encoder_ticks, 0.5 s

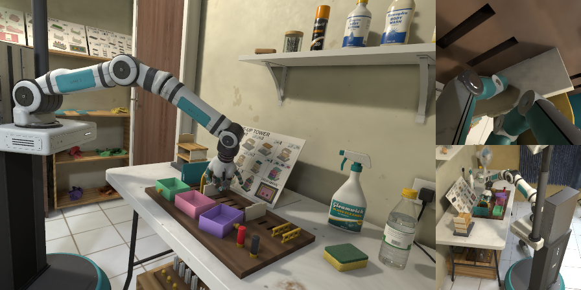R joints 5 64 57 27 71 -149, 731 47 794, -12 43 -89, -65 65 40, 23, tips 0 -15 147, -20 7 93, 13 18 147, -13 18 147, -98 -32 140. Torso joints 611. Base. Camera 730 -898 1153, -1 98 -20, 99 3 10
2106,2781,2691,2350,2855,355,23,0,-15,147,-20,7,93,13,18,147,-13,18,147,-98,-32,140,611,0,0,2048

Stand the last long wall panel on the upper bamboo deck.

2106,2781,2691,2350,2855,355,0,0,0,143,-20,7,93,8,11,148,-8,11,148,-98,-32,140,611,0,0,2048
